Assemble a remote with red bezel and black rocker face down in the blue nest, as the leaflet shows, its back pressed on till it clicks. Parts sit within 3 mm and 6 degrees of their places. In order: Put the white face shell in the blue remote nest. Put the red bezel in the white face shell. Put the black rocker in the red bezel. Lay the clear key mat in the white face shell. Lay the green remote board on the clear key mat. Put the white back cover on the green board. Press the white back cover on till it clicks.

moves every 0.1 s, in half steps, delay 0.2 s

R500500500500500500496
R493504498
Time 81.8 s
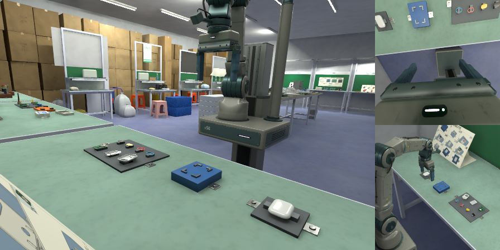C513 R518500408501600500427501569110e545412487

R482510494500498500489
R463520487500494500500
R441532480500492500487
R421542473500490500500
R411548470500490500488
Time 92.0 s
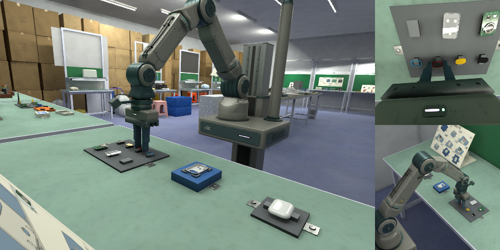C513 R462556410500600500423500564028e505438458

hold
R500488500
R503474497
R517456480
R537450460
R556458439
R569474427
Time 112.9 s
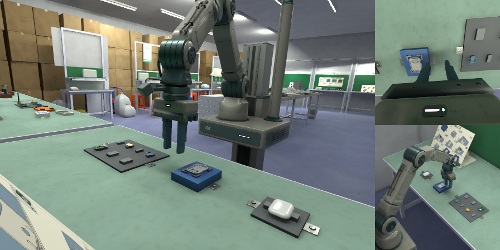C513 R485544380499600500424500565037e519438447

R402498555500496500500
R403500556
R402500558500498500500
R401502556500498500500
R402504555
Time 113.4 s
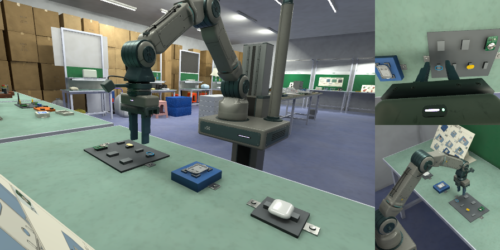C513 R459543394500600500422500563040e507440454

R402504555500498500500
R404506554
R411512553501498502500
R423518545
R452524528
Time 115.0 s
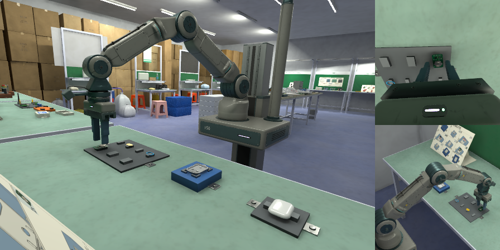C513 R428553412499600500421499561040e489452460

R500508500
hold
hold
R500500500500500500487
hold
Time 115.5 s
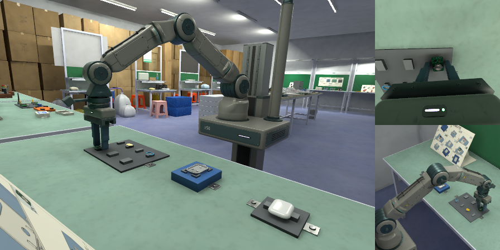C513 R428556412499600500421499561040e488454459

hold
hold
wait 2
R500486500
R506472498
R528456484
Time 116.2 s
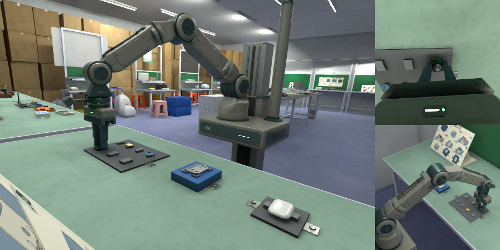C513 R428555412500600500421499561029e488453460

R558454469
R582460454500502500500
R593472449
R599484444499502498500
R601490443499502498500
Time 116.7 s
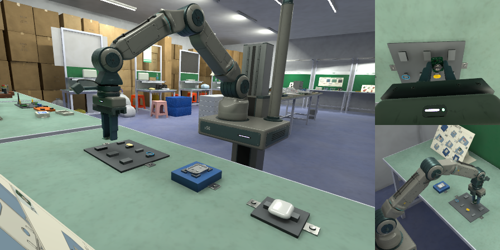C513 R443545403499600500422499562029e499444458

R601496443500504500500
R601496443
R602498441500502500500
R601500443499504498500
R602502444
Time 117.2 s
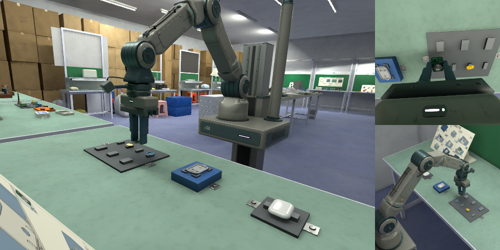C513 R469544388499600500423499564029e512439451

R602504444
R601504443500502500500
R599508444
R589514450500502500500
R571520460
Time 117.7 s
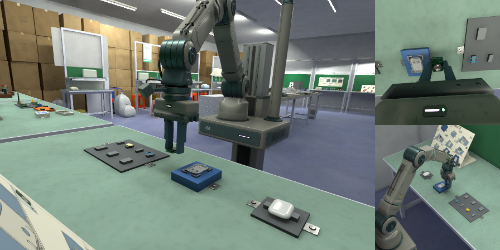C513 R493545375500600500425500566029e522439445

R540524476
R513524491
R500514500
hold
hold
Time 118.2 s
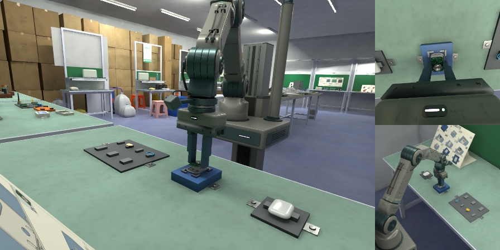C513 R505550369500600500425500566029e528442439

hold
R499504498
R499508498500502500500
R500508500
R500504500500500500507
hold
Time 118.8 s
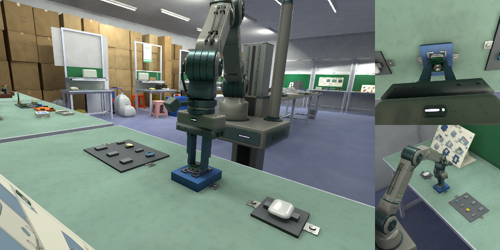C513 R505551368500600500426500567029e528443438

hold
hold
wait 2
R500488500
R503476497
R523468480
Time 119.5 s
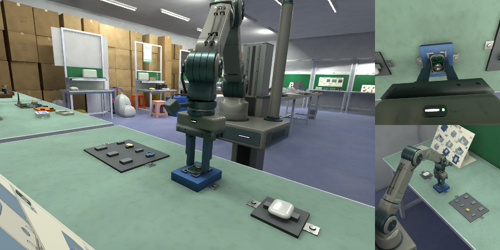C513 R505551368500600500425500567036e528443438

R546470458500500500505
R567478440500498500500
R576488432500496500504
R579496430500496500500
R579498427500496500500
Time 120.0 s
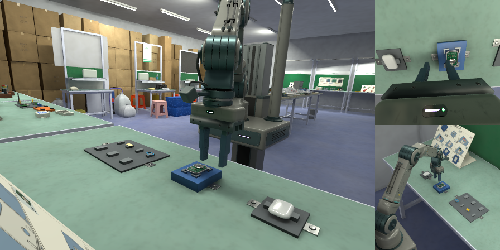C513 R515545359500600500425500566045e532444436

R579500427500496500500
R578504428
R572510433499496498500
R562516444499496498503
R538522465
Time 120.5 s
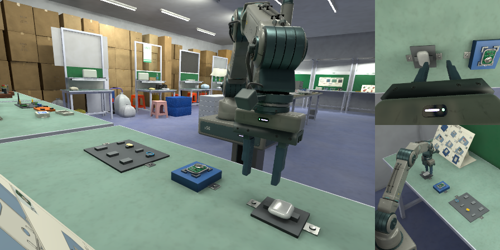C513 R536545341500600501423499564045e542456425

R517524486498500501500
R500516497
hold
hold
hold
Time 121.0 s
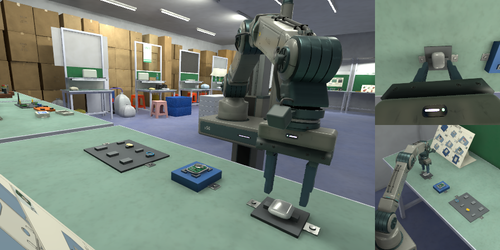C513 R543550335500600500422500563048e546466419

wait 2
R500506503
R500514503
R500524503
R498528504
R498524504
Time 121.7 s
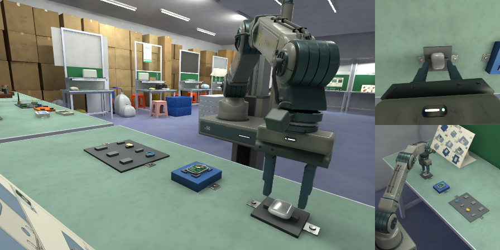C513 R543552335500600500422500563048e546466419

R498514501
R500508500
hold
R500502500500500500486
hold
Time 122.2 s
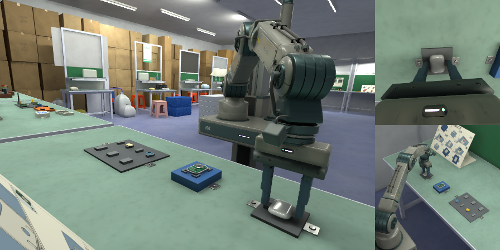C513 R542556336500600500422500563048e546467419

hold
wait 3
R498488501
R495474504
R479454518
R459448538500502500500
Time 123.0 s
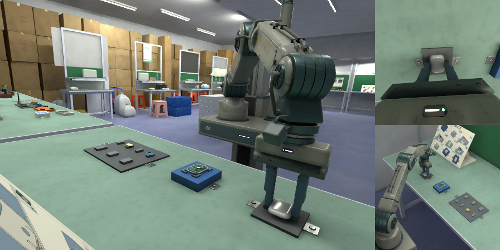C513 R542554335500600500422500563037e546466419

R436454557
R424472571502504499500
R418488576502504499500
R416496577500504500500
R415500579500504500500
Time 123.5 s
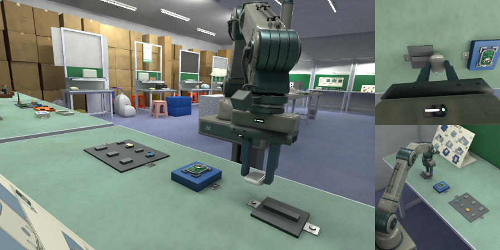C513 R528545348500600500423500564037e538450430

R418504576500504500500
R427514565
R444520551501502502500
R468524530
R489522512
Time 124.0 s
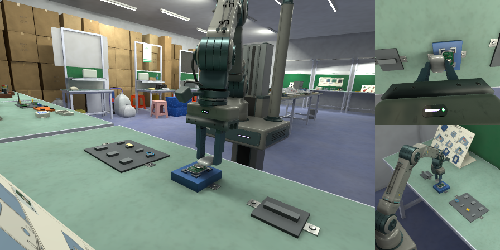C513 R508546366500600499425501566037e529441439

R498516501
R500506500
hold
hold
R500504500
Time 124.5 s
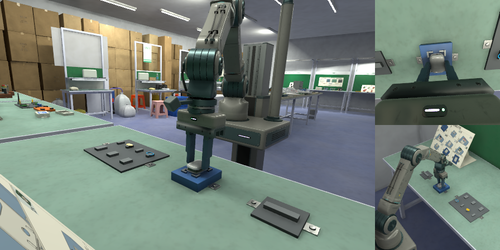C513 R505550369500600500426500567037e528442439

R500508500
R500508500
R500504500500500500507
hold
hold
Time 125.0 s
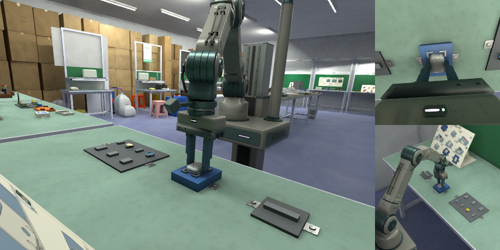C513 R505551369500600500426500567037e528443438

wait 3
R500490500
R500482500502500499460
R500484500500500500460
R500494500500500500471
hold
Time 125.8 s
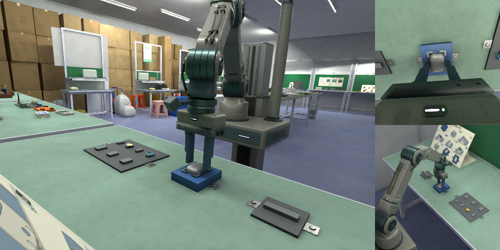C513 R505550369500600500426500567029e528442439

hold
R500504500
R500510500
R500516500
R500520500
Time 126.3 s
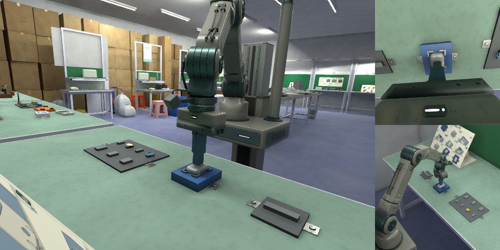C513 R505550369500600500426500567000e528442439

R500524500
R500532500
hold
R500530500502500499500
hold
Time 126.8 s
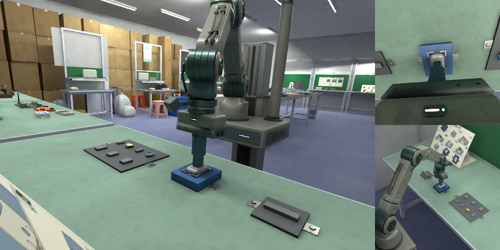C513 R505551369500600499426500567000e528443438

hold
R500520500
R500506500502500499510
R500478500502500499507
R501446502500500500540
R504414505498500501540
R508402509500500500540
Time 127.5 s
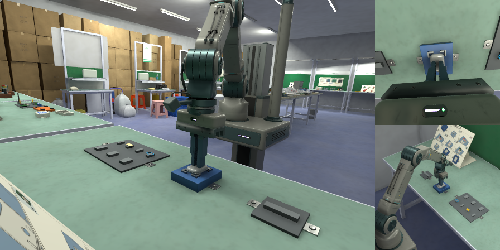C513 R505548368501600501426500567005e528441440

R510410512500500500540
R514424517500500500540
R513446515500500500526
R509466511
R504486505
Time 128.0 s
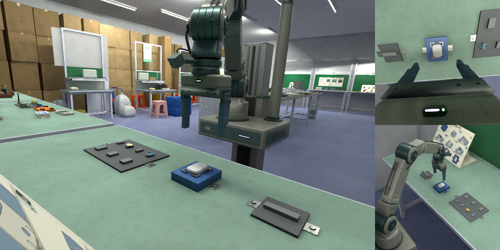C513 R508526371500600500426500567110e533431449

hold
hold
hold
R500500500
hold
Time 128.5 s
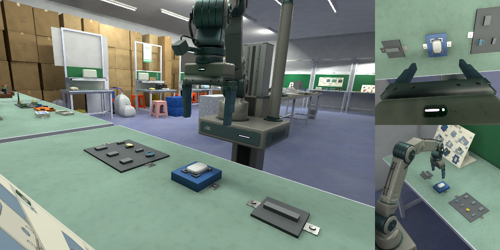C513 R509523372500600500426500567110e533430450

hold
hold
hold
hold
hold
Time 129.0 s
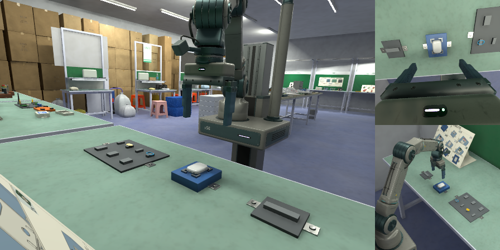C513 R509523372500600500426500567110e533430450

done
